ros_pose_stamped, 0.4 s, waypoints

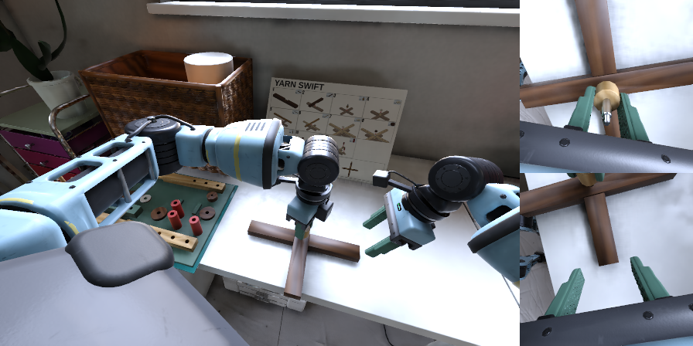R 565 34 85, -15 33 -93, 92 40 -1, 62. L 507 166 61, 0 -1 -100, 100 1 0, 30. Base. Head 39 41. Camera 202 54 511, 58 48 -66, 64 -77 0
right_pose: {position: {x: 0.5648, y: 0.0340, z: 0.0853}, orientation: {x: -0.540, y: -0.822, z: -0.097, w: 0.153}}
right_gripper: {position: 0.0622}
left_pose: {position: {x: 0.5070, y: 0.1663, z: 0.0608}, orientation: {x: 0.703, y: 0.711, z: -0.004, w: 0.003}}
left_gripper: {position: 0.0303}
base: {forward: 0.0000, left: 0.0000, turn_left: 0.000}
head: {pan: 0.688, tilt: 0.722}

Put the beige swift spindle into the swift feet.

right_pose: {position: {x: 0.5574, y: 0.0505, z: 0.0304}, orientation: {x: -0.539, y: -0.823, z: -0.098, w: 0.153}}
left_pose: {position: {x: 0.5070, y: 0.1665, z: 0.0522}, orientation: {x: 0.703, y: 0.711, z: -0.003, w: 0.003}}
left_gripper: {position: 0.0000}
base: {forward: -0.0001, left: 0.0002, turn_left: 0.000}
